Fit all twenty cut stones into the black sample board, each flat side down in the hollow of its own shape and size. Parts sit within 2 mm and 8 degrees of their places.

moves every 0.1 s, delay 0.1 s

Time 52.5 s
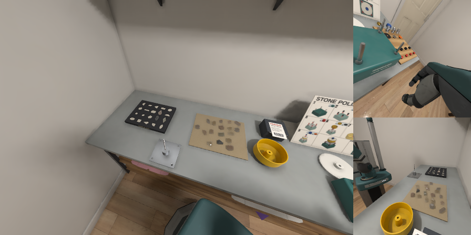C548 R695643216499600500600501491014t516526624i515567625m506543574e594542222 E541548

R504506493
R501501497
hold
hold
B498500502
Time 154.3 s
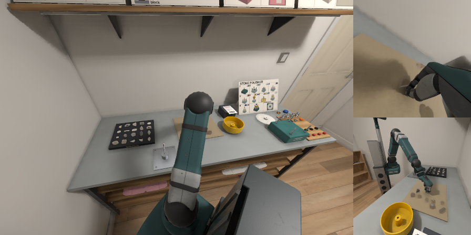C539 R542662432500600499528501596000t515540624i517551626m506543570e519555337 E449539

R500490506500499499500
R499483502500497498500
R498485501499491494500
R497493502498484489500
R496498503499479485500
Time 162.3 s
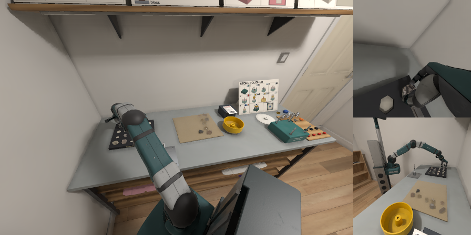C539 R386658427500600499439500580017t515525625i515570625m506543569e458575341 E449539

R500503500
R500503500
R500502500
hold
hold
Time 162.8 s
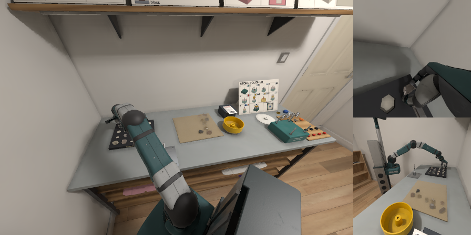C539 R386659427500600499439500580017t515525625i515570625m506543569e458576341 E449539

R500500500t500502500i500498500
Rt499500500i500499500
Rt500498500i500502500
Rt500496500i500504500
R500500500
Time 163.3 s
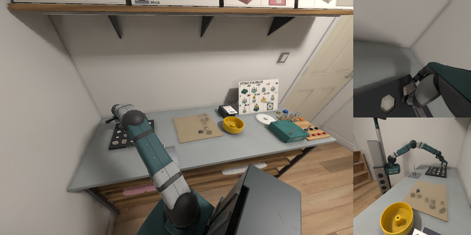C539 R386659427500600499439500580020t515523625i515572625m506543569e458576341 E449539

Rt500496500i500501500m500500501
Rm500500503
Rt500499500m500500504
hold
Rm500500502
R501494500
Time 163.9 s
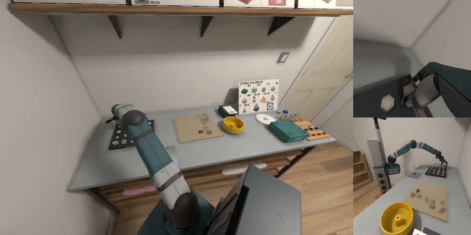C539 R386659427500600499439500580024t514520625i515574625m506543573e458576341 E449539

R503485500500501501500
R514480500500502501500
R532482499500505500500
R548487499499507500500
R557493500499509500500
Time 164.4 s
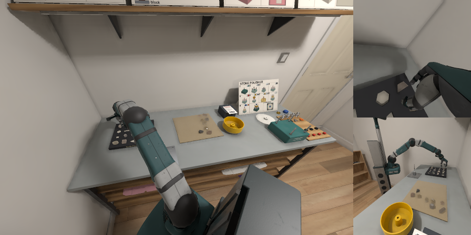C539 R396652426499600500444499583023t514520625i515574625m506543574e465565337 E449539

R561497500499509500500
R563499500499510500500
R564500500499510500500
R564501500500511500500
R564500501500511500500
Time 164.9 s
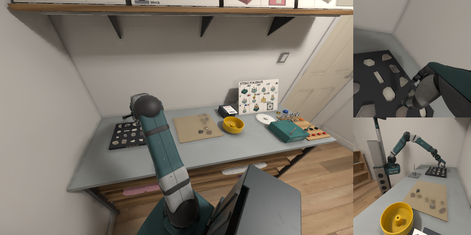C539 R425650425497600499458500591023t514520625i515574625m506543574e477554333 E449539

R564500501499512500500
R564500500499512500500
R565500500500512500500
R566500500499512500500
R565501501499513500500
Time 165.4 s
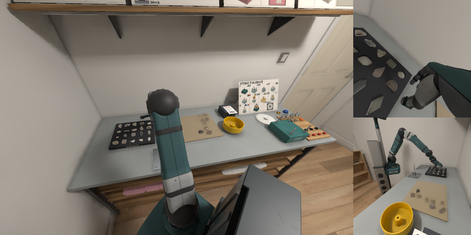C539 R462650424495600500481499598023t514520625i515574625m506543574e492546327 E449539

R565500501500513500500
R566500500500513500500
R566500500500514500500
R566500500500514500500
R565500499500514500500
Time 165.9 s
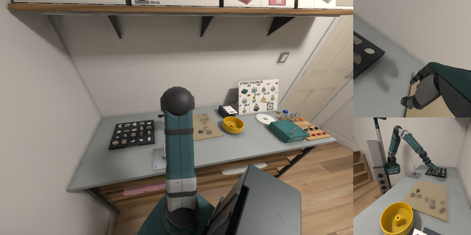C539 R496651424494600501506500600023t514520625i515574625m506543574e503544325 E449539

R566500499500514500500
R566500500500513500500
R566500500500513500500
R566500499500513500500
R566501499500513500500
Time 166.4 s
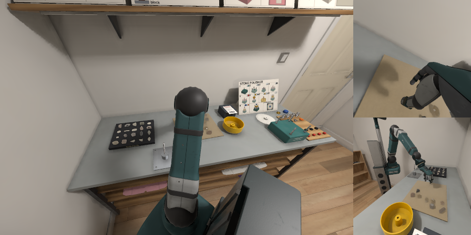C539 R526650423493600502528500596023t514520625i515574625m506543574e511545325 E449539

R563503499500513500500
R559505499500512500500
R547509499500509500500
R531514499500505500500
R517512499501503499500
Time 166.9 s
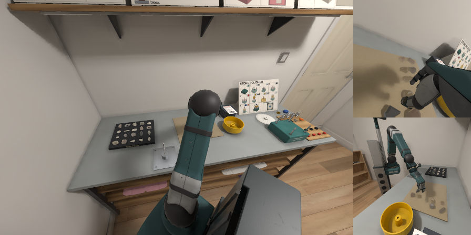C539 R557654423492600504549501587023t514520625i515574625m506543574e523549329 E449539

R508506499
hold
hold
hold
R500506500
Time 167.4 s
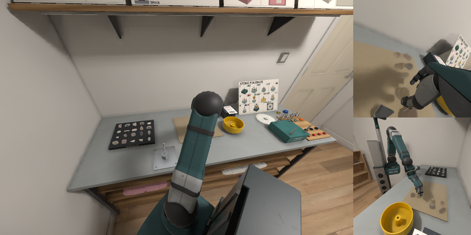C539 R560656422493600505551500586023t514520625i515574625m506543574e524550329 E449539

R500512500
R500514500
R500511499
R499506499
hold
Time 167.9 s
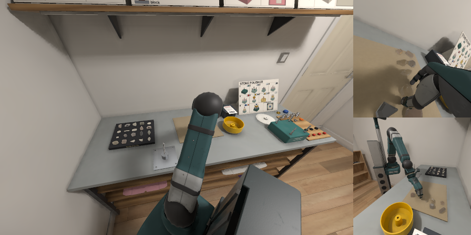C539 R560662422493600504551500586023t514520625i515574625m506543574e525552332 E449539

hold
R500500500
Rt500507499i500495500
R500501500
Ri500495500
Rt500504500i500495500
R500499500t501500500i501498500
R500490500t501504499i501495499m500500499
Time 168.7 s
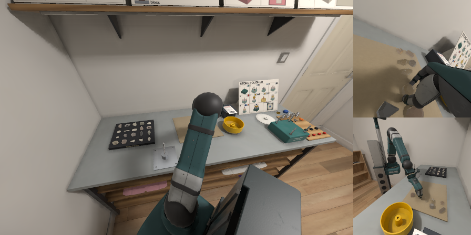C539 R560662422493600505551500586016t514525624i515569626m507543574e525552332 E449539

R496480501500499500500t501507498i501492498m500500497
R481475503500496500500
R464477505499493500500t501508498i501492498m500500497
R450484506499491500500m500500497
R441492507500489500500m500500497
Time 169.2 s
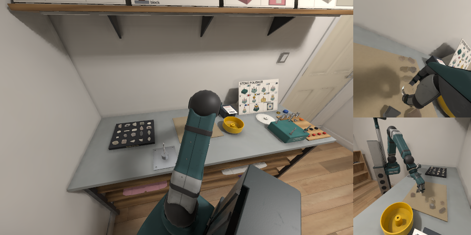C539 R552653423493600504546500589014t515526624i515568625m507543571e521548328 E449539

R437498508500488500500m500500497
R436499508500488500500
R436500508500488501500m500500497
R436500508500488501500
R435500508500488501500
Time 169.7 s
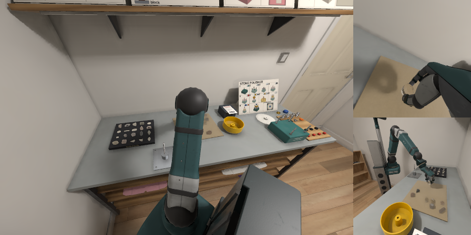C539 R517651428492600502523500597014t515526624i516568625m507543566e508546328 E449539

R435500508500488500500m500501498
R435500508500488500500
R435500508500488501500
R435500508500489501500
R435500507500489501500
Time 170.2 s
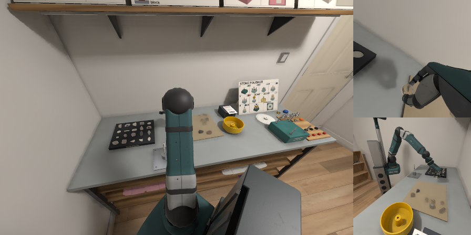C539 R487651432492600500503500600015t515526624i516568625m507544564e499548331 E449539

R436500507500489500500
R437501507501489500500
R441503506501491501500
R447505506500492501500
R462509504500494500500
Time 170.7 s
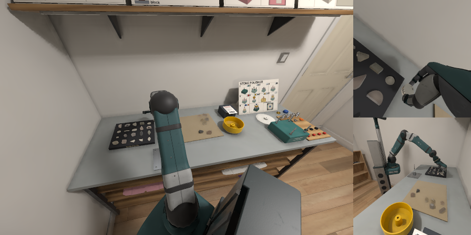C539 R452651437492600498482500598015t515526624i516568625m507544564e486556338 E449539

R478513502
R490510500501499501500
R496506500
hold
hold
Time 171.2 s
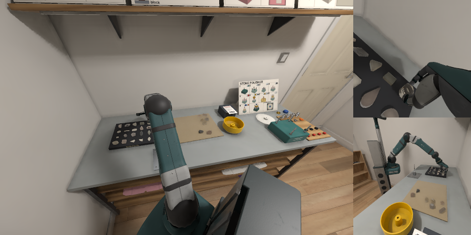C539 R443656438492600498477500597015t515526624i516568625m507544564e483559340 E449539

hold
R500503499500501501500
R501506499499502502500
R501506499
R500504500500501501500
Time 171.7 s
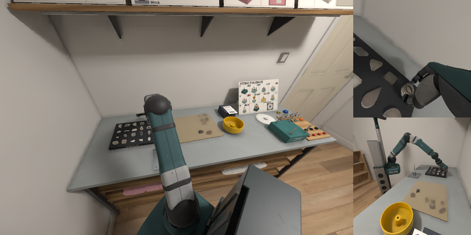C539 R443658437490600498479500598015t515526624i516568625m507544564e483559340 E449539

R500503500
R500503500500500500500
R500502500
hold
hold
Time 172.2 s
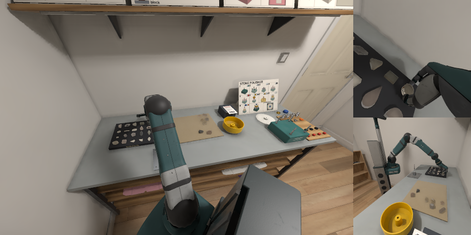C539 R443659437490599498480500598015t515526624i516568625m507544564e482560341 E449539

R500501500t500504499i500496499
Rt500499500i500499500
Rt500498500i500502500
R501498499t500498500
R502490499
